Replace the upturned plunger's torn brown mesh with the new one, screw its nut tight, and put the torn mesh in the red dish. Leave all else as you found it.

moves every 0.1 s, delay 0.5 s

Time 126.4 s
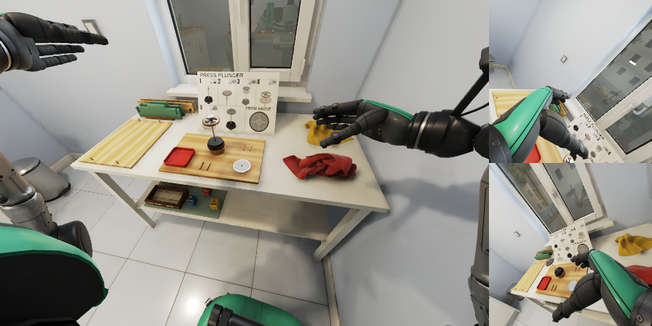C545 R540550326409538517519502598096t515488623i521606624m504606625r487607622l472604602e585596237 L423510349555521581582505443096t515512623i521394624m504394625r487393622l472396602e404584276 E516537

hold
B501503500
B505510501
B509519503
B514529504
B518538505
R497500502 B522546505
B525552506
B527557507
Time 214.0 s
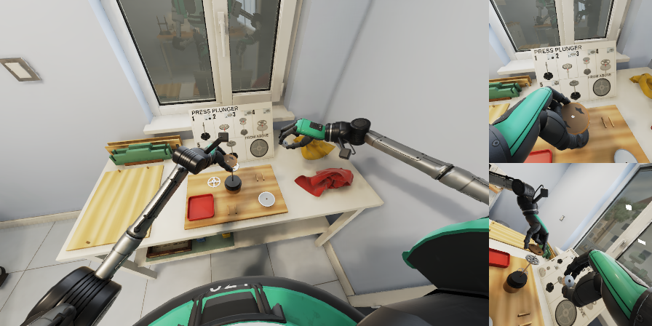C548 R539600366447582523425443533017t514530624i523562625m506562625r489543556l478542551e615561273 L482613354550584520537500407046t515492624i515406627m506456564r490459558l478459553e426599252 E491547

L472547482497490504500
L472546483498490504500
L474544484498491504500
L480540487498493504500
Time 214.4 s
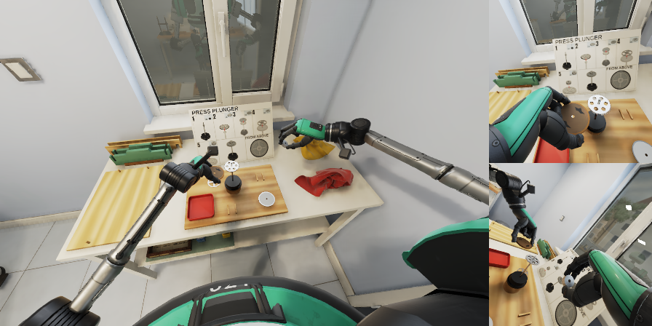C548 R539600366447582523425443533017t514530624i523562625m506562625r489543556l478542551e615561273 L470621344542588523550499413046t515492624i515406627m506455564r490459558l478459552e421601241 E491547

L486534491499495503500e501501492
L493524496
L498514498
L500506500
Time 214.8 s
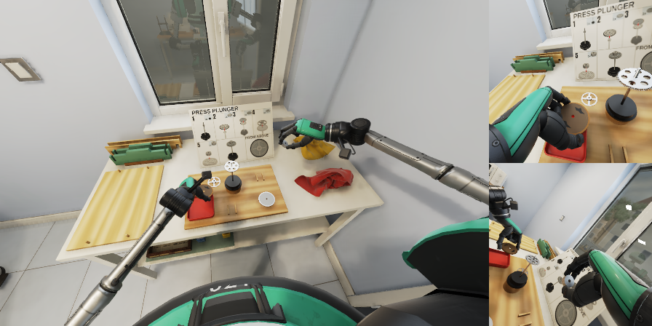C548 R539600366447582523425443533017t514530624i523562625m506562625r489543556l478542551e615561273 L458641337533591526562499422046t515492624i515406627m506455564r490459558l478459552e419602230 E491547

hold
hold
hold
hold
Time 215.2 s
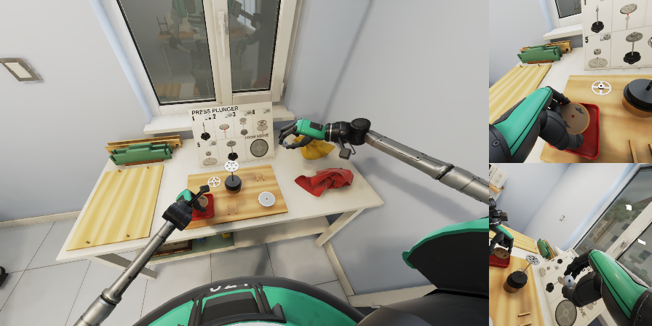C548 R539599366447582523425443533017t514530624i523562625m506562625r489543556l478542551e615561273 L453654334529592526567500425046t515492624i515406627m506455564r490459558l478459552e419602225 E491547

L500501500
L500502499t501494500i499500500r500499500
L500504499
L500505500
L500505500i500503500
L500505500
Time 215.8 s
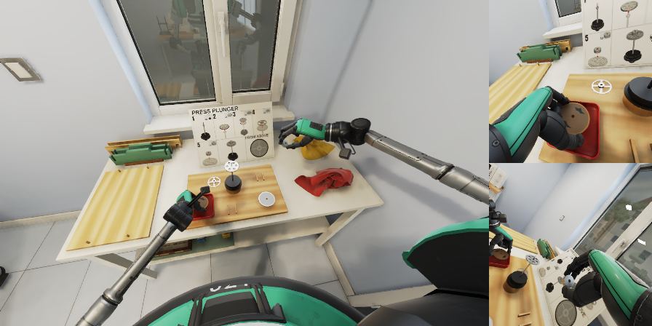C548 R539599366447582523425443533017t514530624i523562625m506562625r489543556l478542551e615561273 L453655334529592526567500426046t515492624i515406627m506455564r490459558l478459552e419603225 E491547

L500505499i500504501
L500505499t500495500i500505501
L500506500
L500506500i501506500
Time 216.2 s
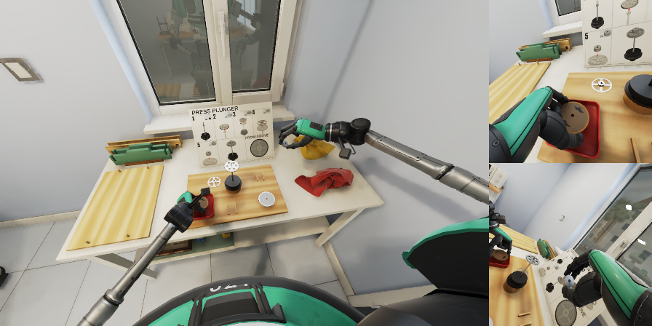C548 R539599366447582523425443533017t514530624i523562625m506562625r490543556l478542551e615561273 L453656334529592526567500426045t516490625i514404627m506455564r490458558l478459552e420603225 E491547

L500505500i501504500
L500505500
L500505500t500494500i500504501
L500500499
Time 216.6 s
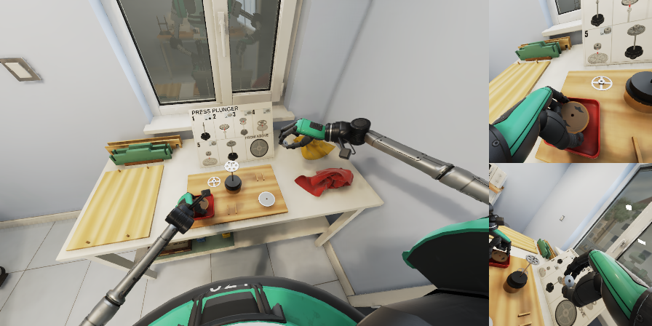C548 R539599366447582523425443533017t514530624i523562625m506562625r490543556l478542551e615561273 L453659334529592526567500426044t516490625i514405627m506455564r490458558l478459552e420603225 E491547

hold
L500500501
hold
hold
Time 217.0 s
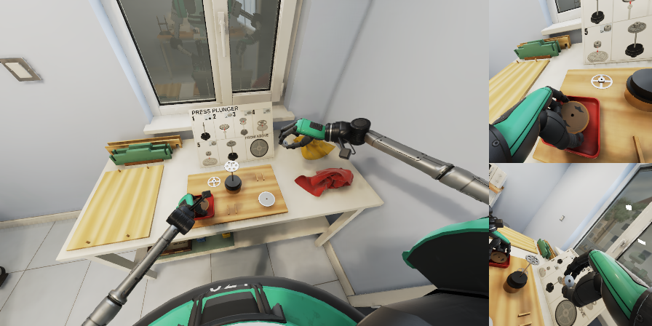C548 R539599366447582523425443533017t514530624i523562625m506562625r489543556l478542551e615561273 L453661334529592526567500426044t516490625i515406626m506455564r490458558l478459552e421603225 E491547

hold
L500500500500500500500t500497500i500503501
Lt500499500i500501500
Lt500501500i500499500
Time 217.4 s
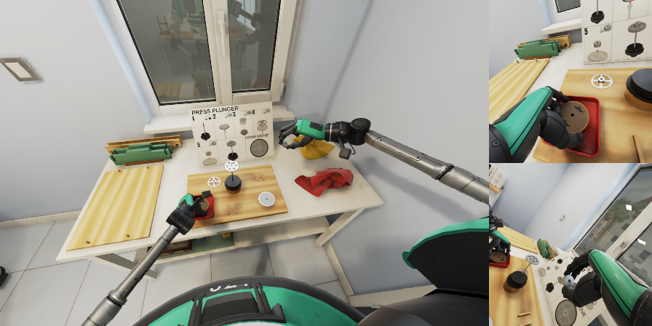C548 R539600366447582523425443533017t514530624i523562625m506562625r490543556l478542551e615561273 L453660334529592526567500426044t516489625i515405626m506455564r490458558l478459552e421603225 E491547

Lt500502500i500499500
Lt500503500i500498500
Lt500503500
Li500498500
Lt499502500
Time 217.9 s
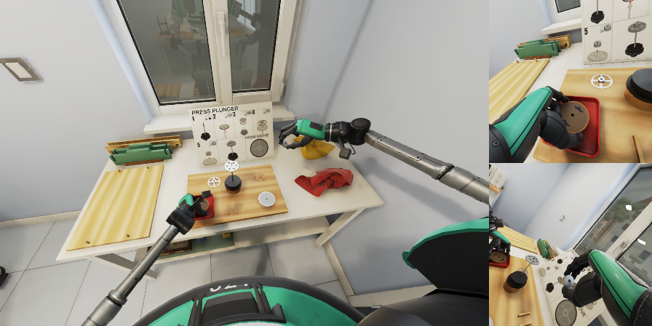C548 R539599366447582523425443533017t514530624i523562625m506562625r490543556l478542551e615561273 L453660334529592526567500426044t516489625i515404626m506455564r490458558l478459552e421603225 E491547

L500498500t499502500
L500495500
L500490500t500505500m500501503r500500502l500500502
L499485500t500505500m500501504r500501502l500501502
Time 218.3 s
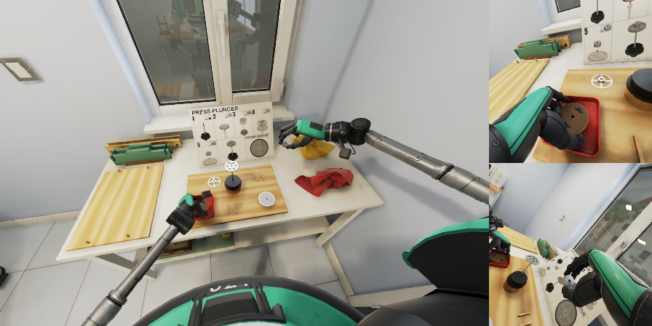C548 R539599366447582523425443533017t514530624i523562625m506562625r489543556l478542551e615561273 L453660334529592526567500426048t516492625i515402626m506455564r490458558l478459552e421603225 E491547

L501483500t500507500m500501505r500502503l500501504
L505485501500501500500m500500505r500502503l501501504
L514487502501502499500i500500499m500500505r500502503l501501504
L528486504501505497500i500501499m500500504r500501503
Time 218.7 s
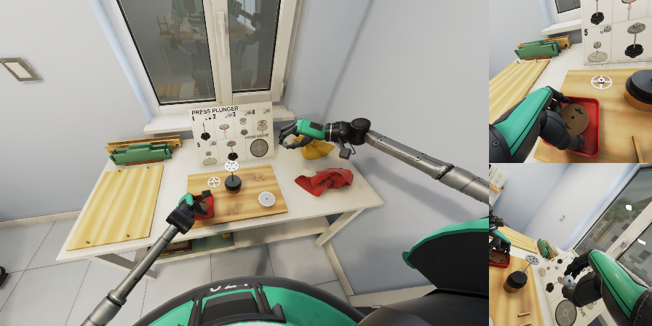C548 R539599366447582523425443533017t514530624i523562625m506562625r490543556l478542551e615561273 L453659334529592526567500425050t515494625i515403626m506455564r490458558l478459552e421603225 E491547

L540485505501507497500t500501500i500501499l500500502e510503510
L548485506502508496500i500498499r500500502e514504513
L552486506503509496500i500497498m500500501e518504513
L554488506503509496500i500496498r500499501e520504514
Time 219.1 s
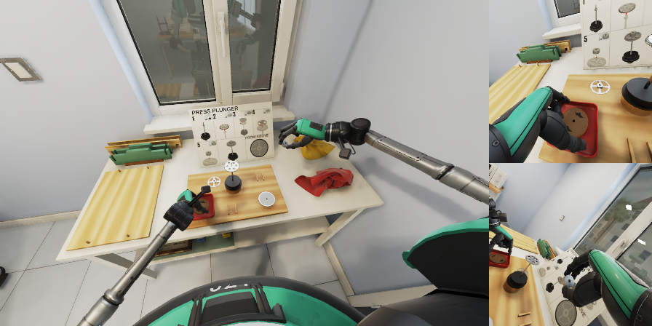C548 R539599366447582523425443533017t514530624i523562625m506562625r489543556l478542551e615561273 L455653334529592526566500425057t515501625i515403626m506457570r490460562l479460557e420603225 E491547

L553489506503509496500i500496498r500499501
L553494506502509495500i500496498e517501519
L553500506502509495500i500496498e513498524
L553506507503509496500i500496498e516498523
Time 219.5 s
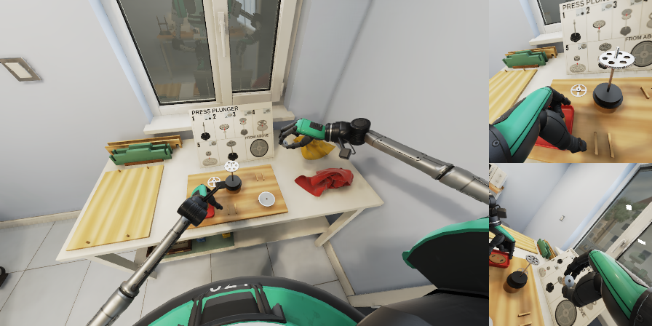C548 R539599366447582523425443533017t514530624i523562625m506562625r489543556l478542551e615561273 L472647336536590525558499419055t515502625i515408627m506457573r490461565l479461559e425604229 E491547

L551510507503509496500i500495498
L548513506502509496500i500495498
L540515505502507496500i500495498
L528518504501504497500i500496498
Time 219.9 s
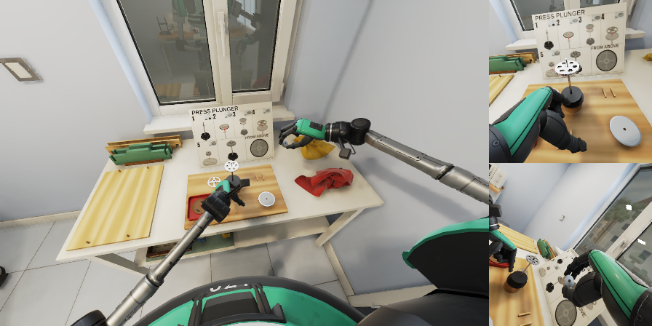C548 R539599366448582523425443533017t514530624i523562625m506562625r489543556l478542551e615561273 L495643339545586523547499412055t515503625i515409627m506457574r490460566l479461559e433605236 E491547

L517519502i500496498
L509516501500501499500i500496498
L504510501i500496498
L500505500i500496498
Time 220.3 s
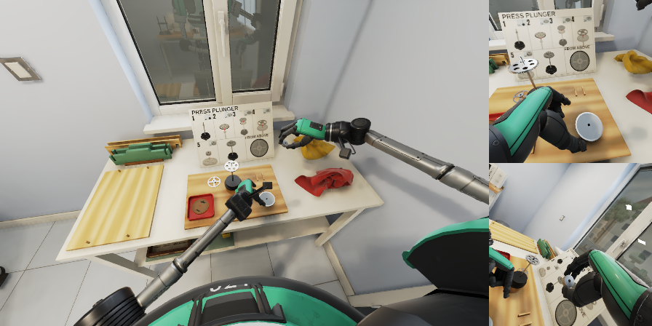C548 R539599366448582523425443533017t514530624i523562625m506562625r489543556l478542551e615561273 L517648341552583519535500406055t515503625i515408627m506457574r490460566l479461559e442604244 E491547

L499501500i500496498
Li500496498
Li500496498
Li500496498
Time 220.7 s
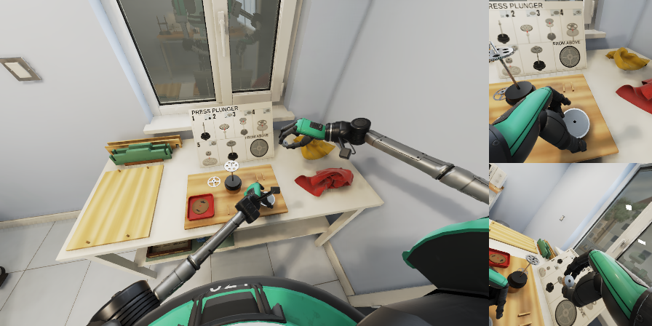C548 R539599366448582523425443533017t514530624i523562625m506562625r489543556l478542551e615561273 L524655343554582518532499405055t515503625i515408627m506457574r490460566l479461559e449604247 E491547

Li500495498
Li500495498
Li500495498
Li500496498
Rt503512497i499494499 Li500496498
Li500496498
Li500496498
Li500496498
Li500496498
Li500496498
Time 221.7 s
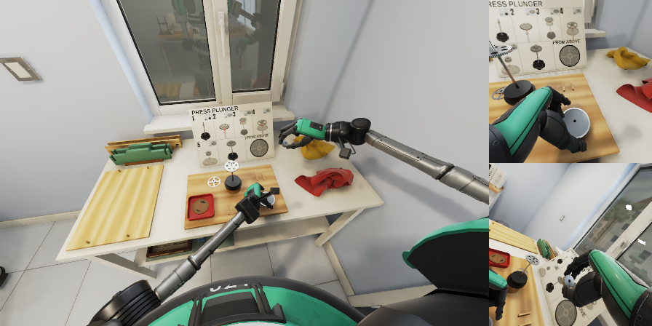C548 R539599366447582523425443533017t514530624i523562625m506562625r489543556l478542551e615561273 L524656343555582518532499405055t515503625i515408627m506457574r490460566l479461559e449604247 E491547

Rt500512497i499493498 Li500496498
Li500495498
Li500495498
Li500495498
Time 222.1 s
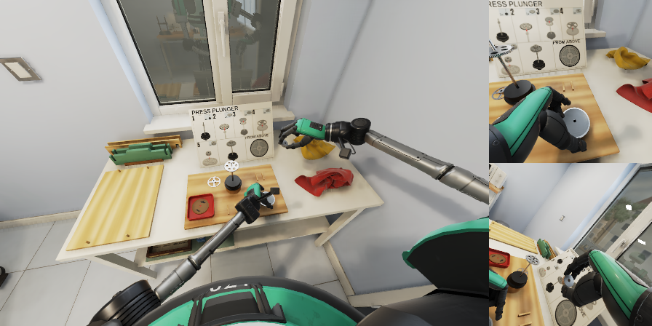C548 R539599366447582523425443533017t516530624i524563626m506562625r489543556l478542551e615561273 L524656343555582518532499405055t515503625i515409628m506457574r490460566l479461559e449604247 E491547

Li500496498
Li500496498
Li500496498
Li500496498
Li500496498
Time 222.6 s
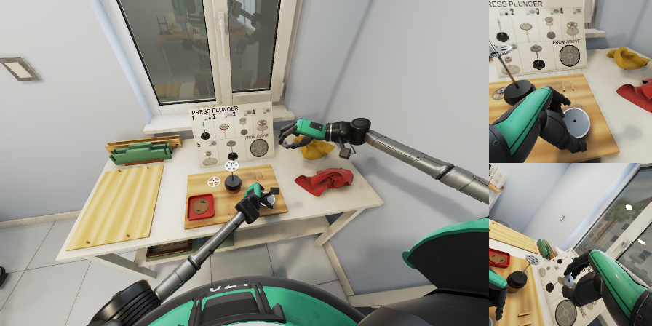C548 R539599366447582523425443533017t515530624i524562626m506562625r489543556l478542551e615561273 L524656343555582518532499405055t515503625i515408627m506457574r490460566l479461559e449604247 E491547

Li500496498
L501500501i500496498
L501501502i500495498
L502503502501500501500i500495498e501498505
L502503502i500495498e499497507
L501504502i500496498e499497507
L500505501i500496498e498498506
L500506501i500496498e498499504
L500506500i500496498e500500502
L500505499i500496498e501500500
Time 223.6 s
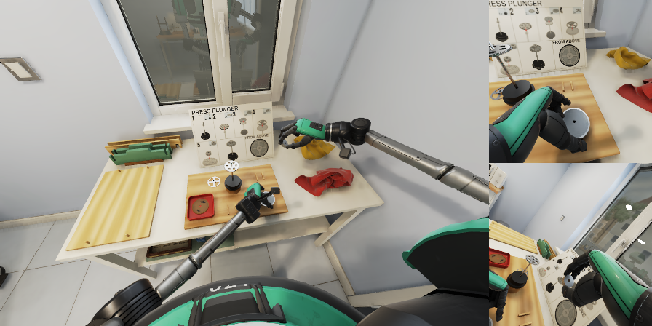C548 R539599366447582523425443533017t515530624i524562626m506562625r489543556l478542551e615561273 L524656343554582519532500405055t515503625i515408627m506457574r490460566l479461559e450603248 E491547

Ri499493497m500496499 L500505499i500496498
L500506499i500496498
L500506500i500496498e499498504
L500505500i500495498e497498506
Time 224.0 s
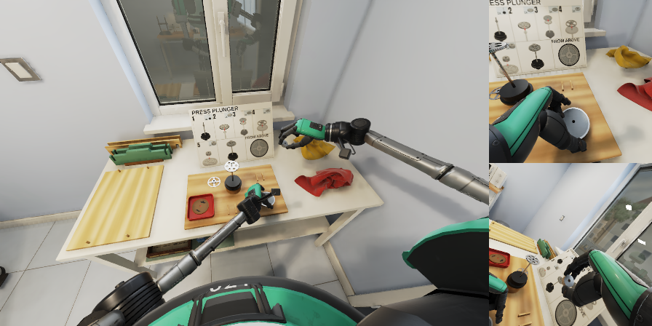C548 R539600366447582523425443533017t515530624i524562626m506562625r490543556l478542551e615561273 L524659344554582519532501405055t515503625i515408627m506457574r490460566l479461559e449602251 E491547

L499504501i500495498e497498505
L500500500i500495498e501501498
L500499499t499498500i500496498
Li499496498
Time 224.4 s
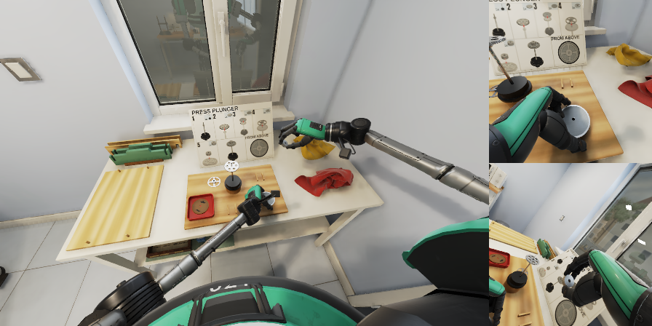C548 R539599366447582523425443533017t514530624i524562625m506562626r490543556l478542551e615561273 L524661344554582519532501405055t515503625i515409628m506457574r490460566l479461559e450602251 E491547

Li500496498
Li500496498
Lt499499500i500496498
Li500496498
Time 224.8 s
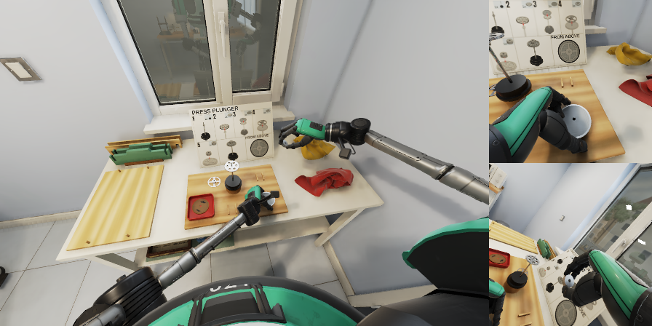C548 R539599366448582523425443533017t514530624i524562625m506562626r490543556l478542551e615561273 L525662344554582519532500405056t516504625i515408627m506457574r490460566l479461559e449602252 E491547

Li500496498
Lt499496500i500494498
Lt500495500i500494498
Li500494498
Lt500495500i500495498
Lt500495500
Lt499495500i500493498
Lt499495500i500491498
Lt499495500
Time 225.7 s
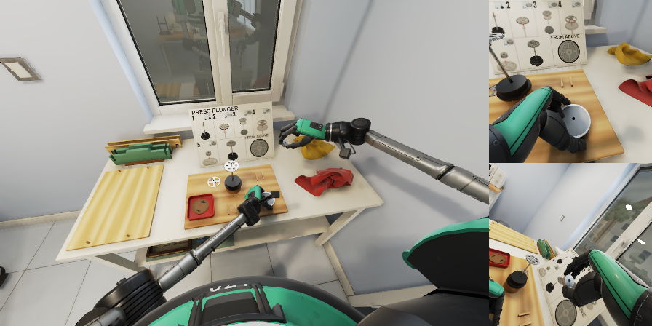C548 R539599366447582523425443533017t514530624i524562625m506562626r489543556l478542551e615561273 L524662344554582519532500405052t515499624i515407627m506457574r490460566l479461559e449602251 E491547

Lt499495500
Lt499495500
Rt503511497m500494498
Lt499496500
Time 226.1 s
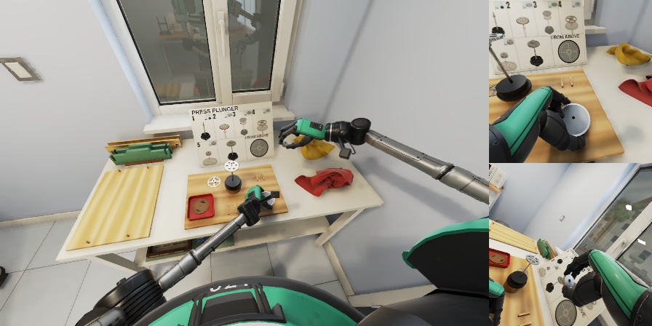C548 R539599366447582523425443533017t514530624i524562625m506562626r489543556l478542551e615561273 L524662344554582519532500405049t516495624i515406627m506457574r490460566l479461559e449602251 E491547

Lt499496500
hold
Lt499496500
hold
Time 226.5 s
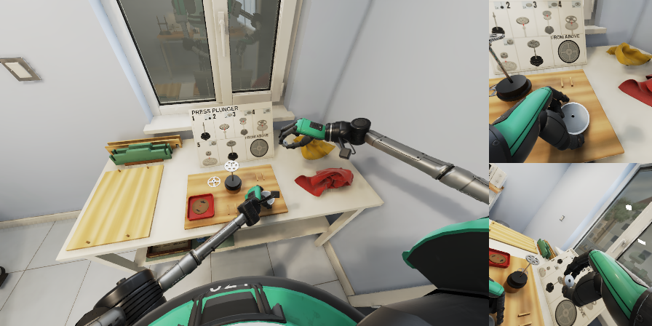C548 R539599366447582523425443533017t514530624i524562625m506562626r489543556l478542551e615561273 L524662344554582519532500405049t516492624i515399625m506457574r490460566l479461559e449602252 E491547

Lt499500500i500501500
Lt500496500i500505501m500500499r500500499l500500499
Lt500493500i500506502m500500497r500500497l500500497
Ll501500497
Rt500512497m500495498 L500499501m500500497r500500497
L500495501m500500497r500500497l501499498
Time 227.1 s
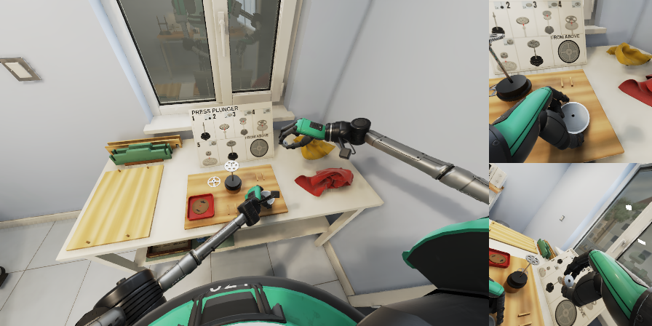C548 R539599366447582523425443533017t516530624i524562625m506562626r489543556l478542551e615561273 L524662344554582519532500405048t516490624i515399625m506457574r490460566l479461559e449602252 E491547

L500490501i500503501m500500497l500500498
L498485501m500500497r500500497l500500498
L495478501t500496499m500500497l500500498
L490467502t500497500i500501500m500500497r500499498l500499498
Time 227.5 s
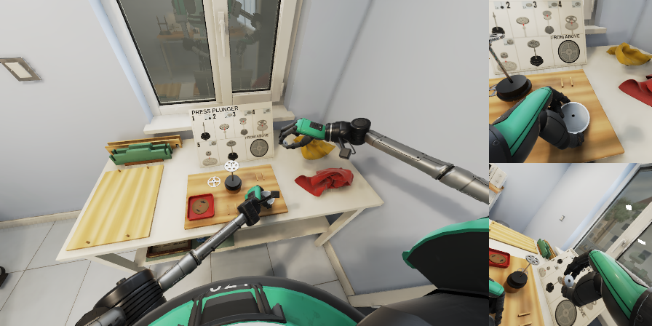C548 R539599366447582523425443533017t516530624i524562625m506562626r489543556l478542551e615561273 L524662344554582519532500405044t516490625i515404627m506457572r490460563l479461557e449602252 E491547

L488463502t499500500i499494498m500500507r500500507l500501506
L492477501t500499500i500494498
Lt500498500
Lt500498500i500495498
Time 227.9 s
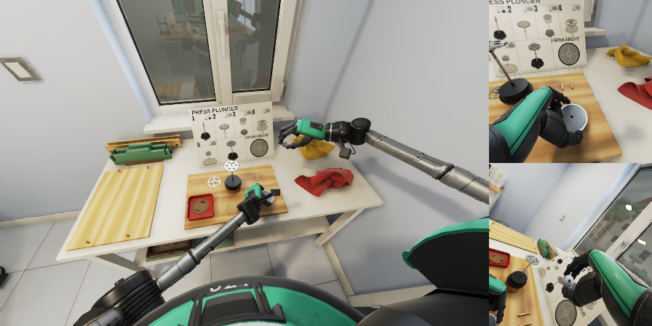C548 R539599366447582523425443533017t515530624i524562625m506562626r489543556l478542551e615561273 L524658344554582519532501405038t516485625i515407627m506457568r490460560l479460555e448602251 E491547

Lt500498500
Lt500498500
Li500491498
Lt500498500
